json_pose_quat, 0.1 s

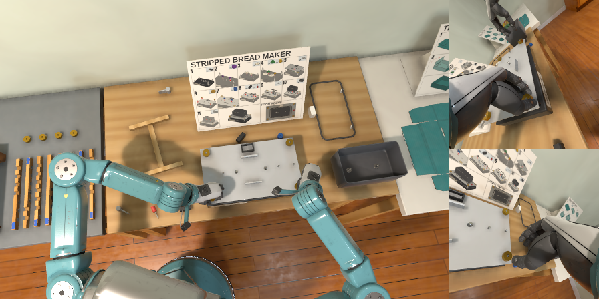R 560 -306 165, 0 0 -100, 97 -22 0, 34, tips 15 22 124, 24 72 126, 6 71 125. L 442 -28 105, 0 0 -100, -65 76 0, 12, tips 24 -34 124, 25 -60 125, 5 -61 125. Base. Camera 268 -124 1195, 31 8 -95, 26 -97 0
{"right": {"position": [0.560, -0.306, 0.165], "rotation": [0.000, -0.782, -0.623, 0.003], "gripper": 0.034, "thumb": [0.015, 0.022, 0.124], "index": [0.024, 0.072, 0.126], "middle": [0.006, 0.071, 0.125]}, "left": {"position": [0.442, -0.028, 0.105], "rotation": [0.001, -0.346, 0.938, -0.001], "gripper": 0.012, "thumb": [0.024, -0.034, 0.124], "index": [0.025, -0.060, 0.125], "middle": [0.005, -0.061, 0.125]}, "base": [0.000, 0.000, 0.000]}

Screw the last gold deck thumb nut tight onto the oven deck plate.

{"right": {"position": [0.560, -0.305, 0.164], "gripper": 0.035}, "left": {"position": [0.443, -0.027, 0.105], "rotation": [-0.001, -0.267, 0.964, -0.001], "gripper": 0.000, "thumb": [0.011, -0.060, 0.112], "index": [0.021, -0.046, 0.119], "middle": [0.005, -0.049, 0.119]}}
